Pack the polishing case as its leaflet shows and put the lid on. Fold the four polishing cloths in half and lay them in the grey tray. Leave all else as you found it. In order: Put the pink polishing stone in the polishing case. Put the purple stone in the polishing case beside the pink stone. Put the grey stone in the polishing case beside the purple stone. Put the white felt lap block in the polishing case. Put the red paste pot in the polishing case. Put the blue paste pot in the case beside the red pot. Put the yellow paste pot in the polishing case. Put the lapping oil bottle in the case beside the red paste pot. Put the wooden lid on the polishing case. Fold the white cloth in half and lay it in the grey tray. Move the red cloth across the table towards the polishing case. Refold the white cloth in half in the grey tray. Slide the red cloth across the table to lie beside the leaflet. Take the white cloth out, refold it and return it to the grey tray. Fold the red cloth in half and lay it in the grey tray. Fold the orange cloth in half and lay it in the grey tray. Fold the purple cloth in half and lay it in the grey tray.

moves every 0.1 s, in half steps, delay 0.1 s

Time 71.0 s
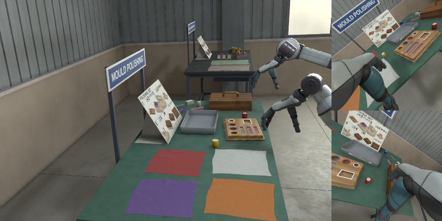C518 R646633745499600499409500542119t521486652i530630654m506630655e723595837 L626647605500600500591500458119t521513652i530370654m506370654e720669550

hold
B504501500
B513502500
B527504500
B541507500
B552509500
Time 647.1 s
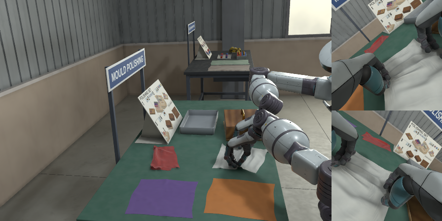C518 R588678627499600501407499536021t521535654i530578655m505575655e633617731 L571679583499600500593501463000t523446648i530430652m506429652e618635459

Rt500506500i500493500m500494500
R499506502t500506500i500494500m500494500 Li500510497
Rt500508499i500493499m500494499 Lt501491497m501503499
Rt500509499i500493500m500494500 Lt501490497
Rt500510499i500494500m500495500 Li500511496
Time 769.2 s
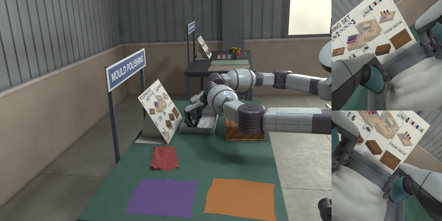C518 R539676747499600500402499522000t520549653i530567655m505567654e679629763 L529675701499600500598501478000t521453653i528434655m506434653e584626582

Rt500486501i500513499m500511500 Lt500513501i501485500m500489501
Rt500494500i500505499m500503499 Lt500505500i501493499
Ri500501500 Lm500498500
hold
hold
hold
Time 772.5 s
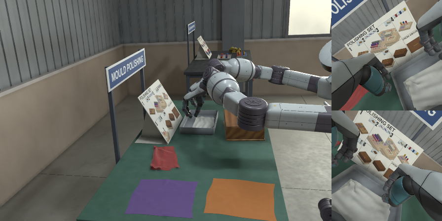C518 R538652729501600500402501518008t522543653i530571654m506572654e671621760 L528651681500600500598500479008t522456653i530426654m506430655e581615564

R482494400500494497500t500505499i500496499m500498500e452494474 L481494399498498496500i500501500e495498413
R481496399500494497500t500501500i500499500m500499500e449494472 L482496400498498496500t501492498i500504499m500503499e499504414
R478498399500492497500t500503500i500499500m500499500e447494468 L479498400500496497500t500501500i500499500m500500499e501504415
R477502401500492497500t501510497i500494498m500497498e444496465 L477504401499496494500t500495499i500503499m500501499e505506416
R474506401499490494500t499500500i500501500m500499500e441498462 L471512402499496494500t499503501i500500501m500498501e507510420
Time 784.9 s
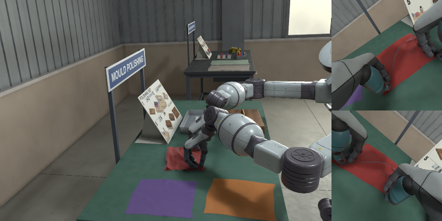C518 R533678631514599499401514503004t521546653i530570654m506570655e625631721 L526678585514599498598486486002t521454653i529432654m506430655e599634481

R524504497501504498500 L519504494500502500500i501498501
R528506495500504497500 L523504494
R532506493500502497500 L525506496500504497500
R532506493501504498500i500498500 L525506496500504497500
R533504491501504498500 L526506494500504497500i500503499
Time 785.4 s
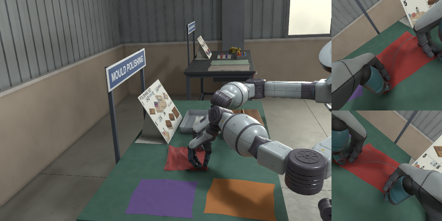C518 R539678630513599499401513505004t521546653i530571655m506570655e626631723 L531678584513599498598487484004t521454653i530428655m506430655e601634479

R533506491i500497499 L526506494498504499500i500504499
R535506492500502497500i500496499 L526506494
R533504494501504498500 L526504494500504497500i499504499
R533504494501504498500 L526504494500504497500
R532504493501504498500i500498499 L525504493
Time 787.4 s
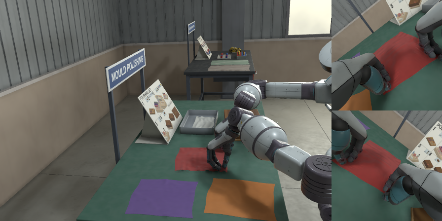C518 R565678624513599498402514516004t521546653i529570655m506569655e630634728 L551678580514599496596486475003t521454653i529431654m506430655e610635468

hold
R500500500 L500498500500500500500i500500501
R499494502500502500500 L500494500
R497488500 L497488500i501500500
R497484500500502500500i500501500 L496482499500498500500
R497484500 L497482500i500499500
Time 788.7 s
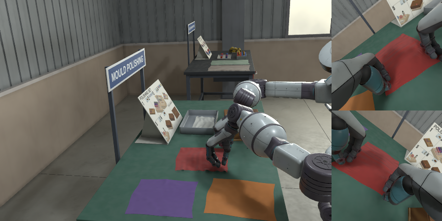C518 R564675624513599497403514518003t521546653i529569654m506569655e629632727 L551675580514599497596486476003t521454653i530430655m506430655e610633468

R488498504t500494500i500507501m500507500 L489498502500500503500t500507500i500493500m500493500
R479498505500500503500t500491500i500510500m500510500 L482498505t500510500i500490500m500490500
R474498509501502506500t500489500i500511500m500510500 L479498505501498506500t500511500i500489500m500490500
R466498510501502508500t500489500i500511500m500511500e498492499 L471498507503498507500t500511500i500489500m500489500
R459496513501502508500t500489500i500511500m500511500 L467496506501498508500t500511500i500490500m500489500
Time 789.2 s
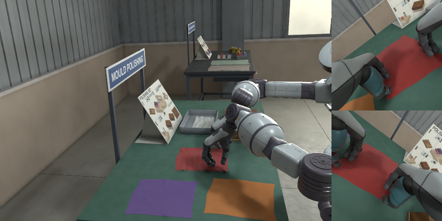C518 R560674625511599498402512519026t521535654i529581655m506581655e629632727 L547674581511599497597489477026t521465653i530418655m506419655e609634469

R456494513501500508500 L463496508501498508500i500493500m500493500
R456496513501500508500 L461496510501498508500e490496510
R455498515501502508500 L460496509503498510500
R456498513501502508500 L463496508503498510500
R455498512501502508500 L463500508501498508500
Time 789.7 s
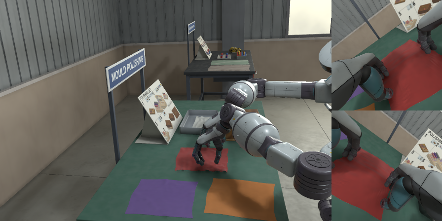C518 R549673629505600499402505520044t521526653i530590655m506591655e628631726 L537673583504600499598496478044t521474653i530410655m506410655e606634472

R456500511501500508500e496496495 L463502508500498507500
R461502510 L468504507
R468504507499500504500 L474504506500500503500
R477506506 L481504503
R482504505500500503500 L484502501
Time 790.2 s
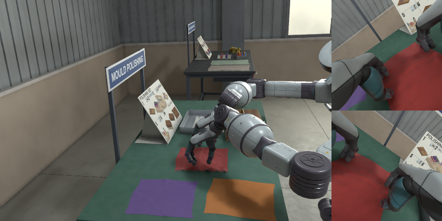C518 R539674631500600500402500520044t521526653i530590655m506591655e627631725 L529674585500600499598499479044t521474653i530410655m506410655e604635475

L492502501
hold
hold
hold
hold
hold
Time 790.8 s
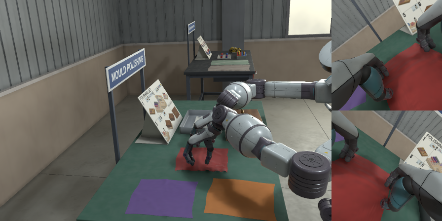C518 R537674632499600500402499520044t521526653i530590655m506591655e627632724 L527674585500600500598500479044t521474653i530410655m506410655e603635476

hold
R500504500 L500504500
R498510499 L501508498502500501500
R498516499 L501514498
R500518497 L501518498
R501516498 L501518498
R501514498 L501514498
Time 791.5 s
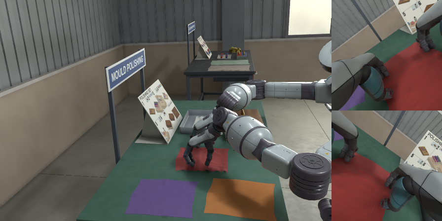C518 R537676632499600500402499520044t521526653i530590655m506591655e627633724 L528676585500600500598500479044t521474653i530410655m506410655e604636475

hold
L500502500
hold
hold
R500502500 L500502500
R500504500 L500504500
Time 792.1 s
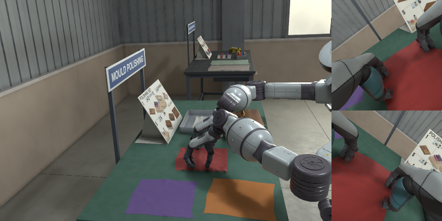C518 R537678631499600500402499520044t521526653i530590655m506591655e627634724 L528678584500600500598500479044t521474653i530410655m506410655e604637475

R500506500 L500506500
R500506500 L500506500
L500506500
Rt501499500 L500508500
hold
Rm500499500 Lt501500500
Rt501499500 L500506500
Ri501500500
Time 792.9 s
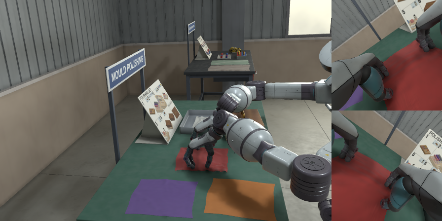C518 R537678632499600500402499520044t521526653i530590655m506590655e627635724 L528679584499600500598501479044t521474653i530410655m506410654e605638475

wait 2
Rt500503500i500496500m500496500 Lt500497500i500504500m500504500
Rt500505500i500495500m500495500 Lt500496500i500505500m500505500
Ri500495500m500495500 Li500505500m500505500
Rt500505500i500494500m500495500 L498508499t500495500i500506500m500505500
R497508500t500506500i500494500m500495500 Li500506500m500505500
Ri500493500m500495500 Lt501495500i500506500m500505500
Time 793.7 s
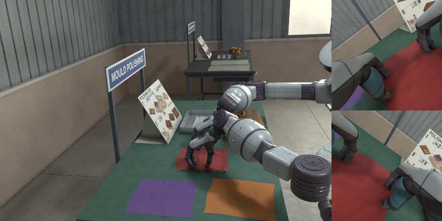C518 R537678631499600500402499520035t521529653i530586655m506584655e627635724 L528678584499600500598501479037t521472653i530415655m506416655e605638475

R500506500t500505500i500492500m500495500 L500508500t500495500i500504499m500505500
Rt500506500i500491499m500495500 L500508500t500495500i500502499m500505500
Rt500505500i499490499m500494500 Lt500494500m500505500
R500508500t500505500i499490499m500494500 L498506499t501494500m500505500
Rt500506500m500494500 Lt500493500m500505500
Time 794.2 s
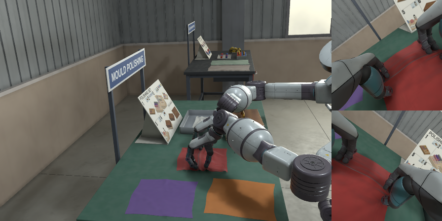C518 R537678631499600500402499520019t521536654i530576655m506575655e627635724 L528678584500600500598500479027t521468654i530418654m506424655e604638475

Rt500506499i500493499m500494499 Lt500492499m500505500
R497506500t500508499i500494499m500494499 Lt500491499m500506500
Rt500508499i500495500m500495500 Lt500491499m500506500
Ri500496500m500496500 Lm500506499
Rt500507499i500495500m500495500 L497508500t500492499m500506499
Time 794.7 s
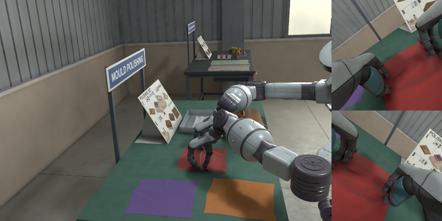C518 R537678631500600500402500520005t521542654i529567655m506567655e627635724 L528678584500600500598500479016t521461654i530418654m506432655e605638475

R497508500t500507500i500495500m500495500 Lt500492499m500505500
Ri500495500m500495500 Lm500504500
R500508500t500507500 L496506499t501492499m500503500
R500508500t500505499m500499499 Lt501492499
Rt502514496i500492497m500495498 Lt501492499
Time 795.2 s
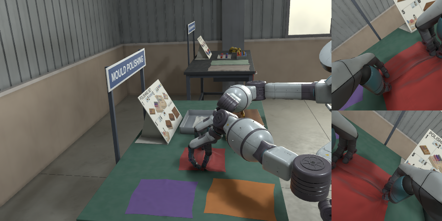C518 R537678631499600500402499520000t521546655i530563655m506562655e627635724 L528678584500600500598500479008t521456654i530418654m506439654e604638475

Rt503522492i499486494m501493496 L497508500t500493499
Rt504529489i499483493m501490496 Lt500493499
R499506502 Lt500493499
Rm501492496 L497506500t501492499
Ri496490495 Lt501493498i500502500m500501500
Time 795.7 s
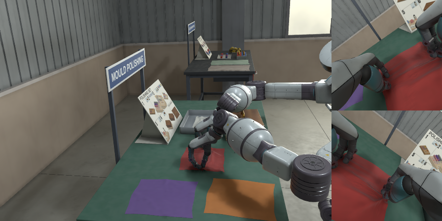C518 R537678631499600500402499520000t521550654i534556653m506560655e627635724 L528678584500600500598500479004t521453654i530418654m506439655e604638475

L497508500t502484495i500508498m500504498
Lt502477491i500513496m501507496
R500508500t504525490i496489495 Lt502477490i500513496m501509495
Lt501484493
Ri497486494
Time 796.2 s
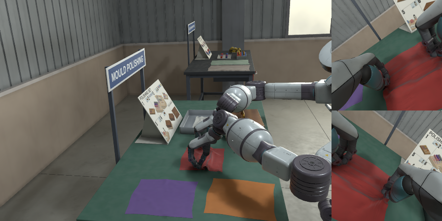C518 R537678631499600500402499520000t518553653i531559654m506559654e627635724 L528679585499600500598501479000t523439650i530425653m506440654e604638475

hold
L500506497
hold
R500506500
L501506498
hold
L500508497
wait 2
L500506497
hold
R498508499
hold
R500506500 L500508497
hold
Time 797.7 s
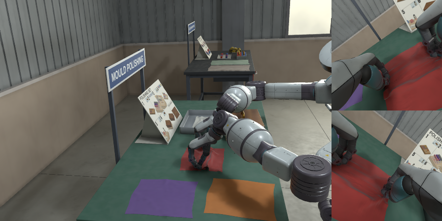C518 R537679632499600500402499520000t519553653i533558653m506560654e627635724 L528679585499600500598501479000t523439650i530425653m506442653e605638475

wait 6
L500506497
hold
hold
L498502499t500490495i499507498m500504498
Lt499502499i499504500m500495500
Lt498516502i500501501m500490501
Lt498520503i500500501m499484502
L501504498t498521503i500499501m500485502
Lt499513502
Lt500509501i500499501m501495500
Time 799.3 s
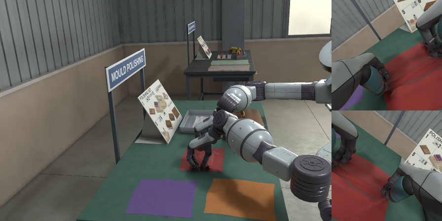C518 R537679632499600500402499520000t519553653i533558653m506560654e627635724 L528679584499600500598501479009t521456652i530426654m505427654e605638475

Lt500506501i500499501
Lm500500501
Lt500497500i500503500m500503500
Lt500495500i500506500m500505500
Lm500506500
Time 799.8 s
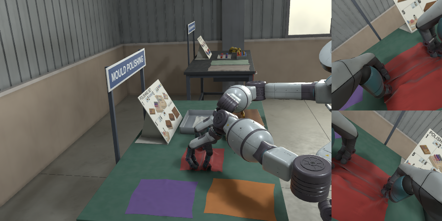C518 R537679632499600500402499520000t519553653i533558653m506560654e627635724 L528678584499600500598501479018t521463653i530426655m506423655e605638475

Lt500495500i500508499m500505500
Lt500496500i500502499m500505500
L500508500498500499500t500496500m500505500
Lt500496500m500505500
Lt500496500m500505500
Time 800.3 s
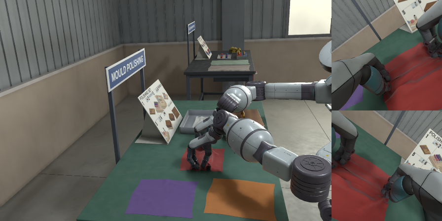C518 R537679632499600500402499520000t519553653i533558653m506560654e627635724 L528678584499600500598501479005t521455653i530429655m506432655e605638475

Lt500495500m500505500
R498508499 Lt500495500m500505500
Lt500494500
Lt500492499
Rt505522491 Lt500493498i500503499m500502499
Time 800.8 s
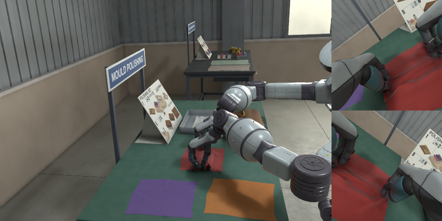C518 R537679632499600500402499520000t519553653i533558653m506560654e627635724 L528678584500600500598500479000t522452654i530429655m506439655e604638475

Lt501485494i500509497m500504497
Lt502478491i499514495m500507496
Lt503474489i499515494m501508495
hold
Lt503474490m501507496
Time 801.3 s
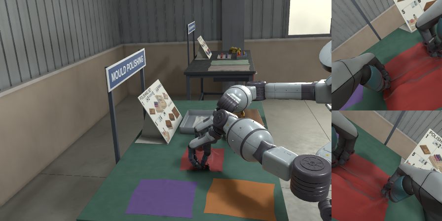C518 R537679632499600500402499520000t519553653i533558653m506560654e627635724 L528678584500600500598500479000t521450654i530432654m506440654e604638475

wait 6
R498504499 L497504500
R498500499 L497500500
R498496499 L497496500
R498492499 L497490500
R498488499 L500486500
R500486500 L500486500
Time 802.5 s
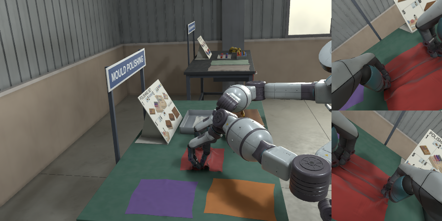C518 R537678631499600500402499520000t519553653i533558653m506560654e627635724 L527677584500600500598500479000t521450654i530432654m506440654e604638476

R500488500 L500490500
R500492500502502501500i496488494 L499492502
hold
Rt502498501i498505501m500504500 L500498500
Ri499505501
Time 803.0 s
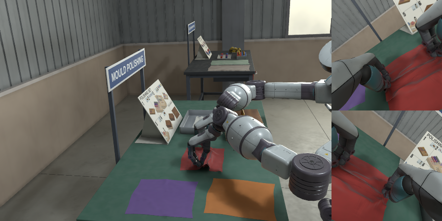C518 R537675631499600501402499521000t518553653i530560654m506561655e627633723 L527675584499600500598501479000t521450654i530432654m506440654e604637476

hold
Rt503504499i499498499m500500499
Rm500499499
Rt502501499i500498499
Rt502500499i501499499m499500500
hold
Rt502502500m500499500
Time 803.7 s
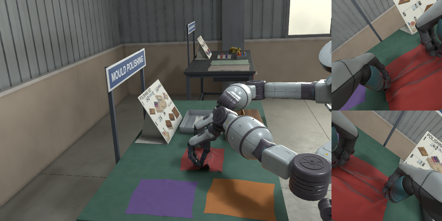C518 R537675631499600501402499521000t519552653i530564655m506564654e626633723 L527675584499600500598500479000t521450654i530432654m506440654e604637476

R500498500t502502500 L500498500
R500494500 L500496500
R500490500 L500490500
R500486500 L500486500
R498482499 L500482500
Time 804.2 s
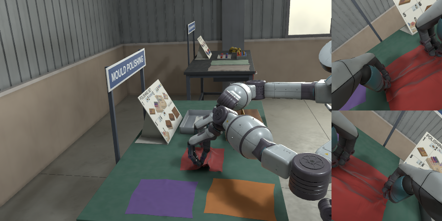C518 R537674631499600501402499521000t520552653i531565654m506564654e626633723 L527674584499600500598501479000t521450654i530432654m506440654e604637476

R498480499 L500480500
R500478500 L500478500
R500478500 L500478503
R500478500t501501499e500484503 L500480503
R498480499e500484503 L502480501
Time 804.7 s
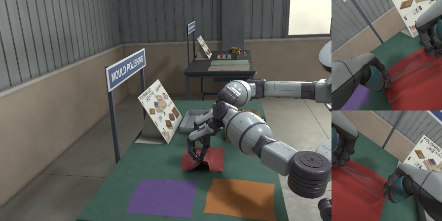C518 R537669631499600501402499521000t520552653i531565654m506564654e626631723 L528669585499600500598501479000t521450654i530432654m506440654e603635476

R500482500 L500482500
R501486498 L500486500
R500492500 L500492500
R498496499 L500496500
hold
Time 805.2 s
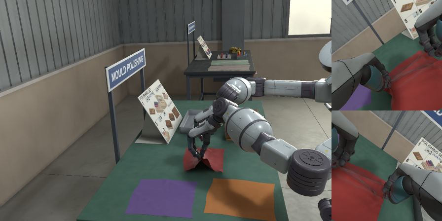C518 R537665631499600501402499521000t520551652i531564654m506563654e626628723 L528665585499600500598500479000t521450654i530432654m506440654e603633477

hold
hold
R503504500499500502500 L500506500
R504508501500500503500 L498512499
R507512500501500506500 L498520499500500503500e505500493
R510514500501500506500 L498526499
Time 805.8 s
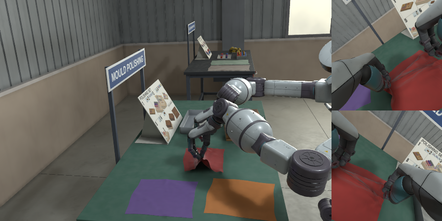C518 R537666631498600501402497521000t520551652i531564654m506563654e626629723 L528667585499600500598501479000t521450654i530432654m506440654e603634477

R513516499500500507500 L500528500500500503500
R512516501500500507500 L500528500
R507516500501500506500 L498524499500500503500
R504512501502500504500 L498518499
L500510500
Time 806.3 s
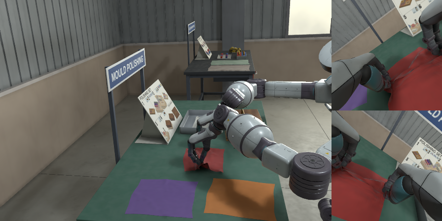C518 R539670631492600501403492521000t520551652i531564654m506563654e628632725 L527673585497600500598503479000t521450654i530432654m506440654e604636475

R503500500
hold
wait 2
Rt501499500i500501500m500502500 Lt502479491i499511495m500504497
Rt501489501i501511501m500510500 Lt501497497i500498499m500491500
Rt501478501i502522501m500520501 Lt500517500i500484501m500478502
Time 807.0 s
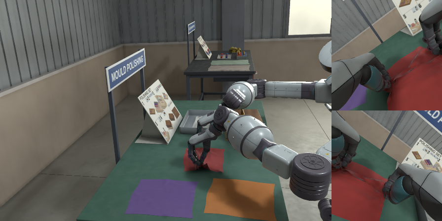C518 R540670631491600502403491521000t520551652i531565654m506565654e628632725 L527674585497600500598503479000t521449653i529432654m506439654e604636475

Rt501477500i499523500m500522500 Lt500525501i500480501m500473502
Rt500485500m500516500 Lt500524501i500483501m500481500
Lt500511500
Rt500498500 Li500498500
Rt501500500i500499500
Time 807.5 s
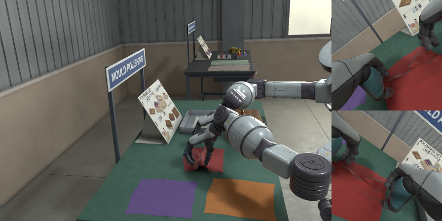C518 R540670631491600502403491521043t521526653i530590654m506589654e628632725 L527674585497600500598503479042t521473653i530411655m506411655e604636475

hold
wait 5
R501502498 L501498498500500503500
R504504498500500503500 L502494497
R508504499501500506500 L507492497501500506500
R510504500501500506500 L510490497501500508500
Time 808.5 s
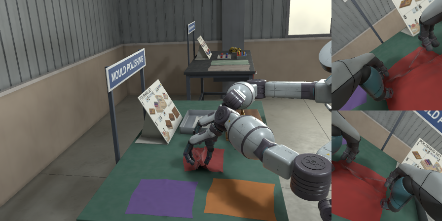C518 R540671631490600502403490521042t521527653i530589654m506590654e628632725 L527673584495600501598505479042t521473653i530411655m506411655e605636475

R510506500501500506500 L515494496503500510500
R510506497501500506500e504496505 L516494494503500510500
R510506497501500508500e505498506 L518498495501500508500
R511504498501500508500 L518498495501500508500
R512506501501500506500 L519500497501500508500
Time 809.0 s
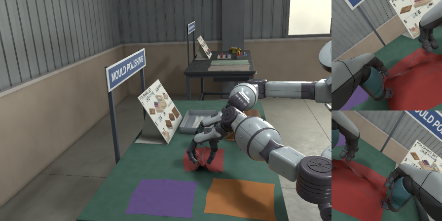C518 R542672630484599503403484520042t521527653i530589654m506590654e629632727 L531672583487599502597513480042t521473653i530411655m506411655e608637471

R512506501501500506500 L518500495501500508500
R511510498501500506500 L518504495501500508500
R510514497501500506500 L516510494501500508500
R508516499502500504500 L512518496503500507500
R506516499502500504500 L508522499502500504500
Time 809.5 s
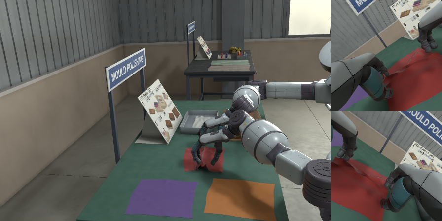C518 R545674630479598504404479520042t521527653i530589654m506590654e631635728 L535673582480598504596521480042t521473653i530411655m506411655e611638467

R503514500 L506522499500500503500
R503512500 L503516500
hold
hold
hold
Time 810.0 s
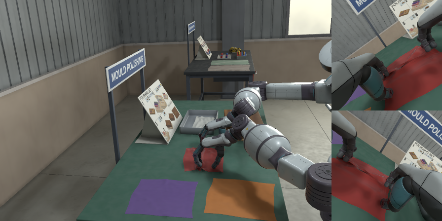C518 R546677630478597505405478520042t521527653i530589654m506590654e631637728 L536677582478597504595522480042t521473653i530411655m506411655e613641466

hold
R500502500 L500502500
hold
R500504500 L500504500
hold
hold
Rt500499501
hold
Lt500501500
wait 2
R500504500 L500504500
R503504500t500498500 L504504498
R508504499 L510504497
R514502498 L514502498t500502501
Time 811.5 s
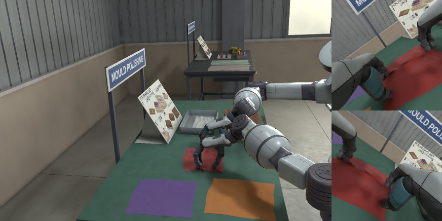C518 R546677630478598505405478520041t522528653i530589654m506590654e631637728 L536677582478598504595522480041t521472653i530411655m506411655e613641466

R521502495 L519502497t500504501
R525502496t499495500 L525502496
R526502494 L528504495t500505501
R528502495 L529502496
R528502495 L528502495t499506501
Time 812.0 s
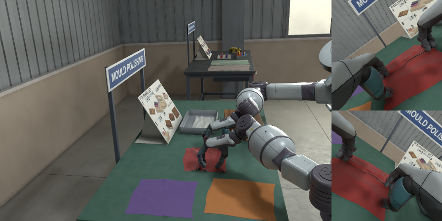C518 R551677629478597505405478520041t521528653i530589654m506590654e632638729 L541677581478597504595522480040t522471653i530411655m506411655e615641464

R527502497t500496501 L529504493t499506500
R528502495 L529504493t499506500
R528502495 L529504496
R528504495 L529504496t500506500
R528504495t500496501 L528504495
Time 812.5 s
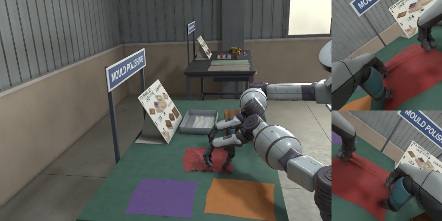C518 R557677628478597504405477520042t521527653i530589654m506590654e633639730 L548677580478597504595523480042t521473653i530411655m506411655e618641461

R528502495 L529504493
R529502493 L529504493
R525504496 L528502495t500504501
R522504496 L524502497
R518504495 L518502498
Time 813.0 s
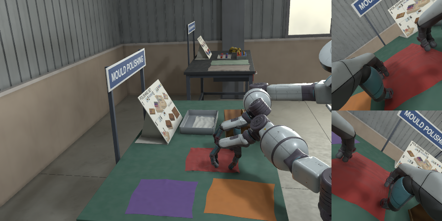C518 R564677627478597504405477520042t521527654i530589654m506590654e633640730 L555677578478597504595522480043t521474653i530411655m506411655e621641458

R514504498 L514504498
R510504497t500495500 L508504499
R506504499
Lt499504501
hold
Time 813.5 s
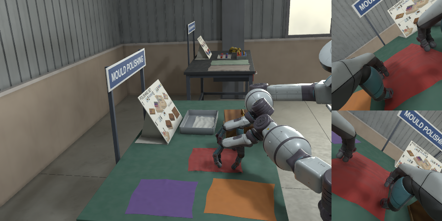C518 R567677626478597505405478520042t522527653i530589654m506590654e634641730 L557677578478597504595522480042t522473653i530411655m506411655e622641458

Rt499495500
R500502500 L501502498
R498496499 L498496499500500497500
R497488498500500497500 L498490499
R497482498498500496500t500498500 L496482499498500496500
R497482498499500494500t500503500 L496482499498500496500t500498499
R498488499 L497486500t501497499
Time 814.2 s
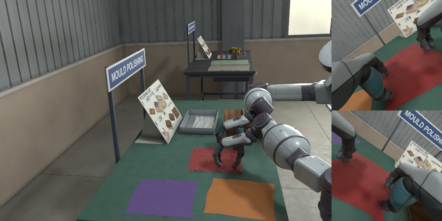C518 R567675626480598504404479521046t521523653i530589654m506590654e633640730 L557675578480598504596520480046t521477654i530411655m506411655e621640458

Rt500503500
Rt500502500
hold
R499500502
hold
hold
R499500502
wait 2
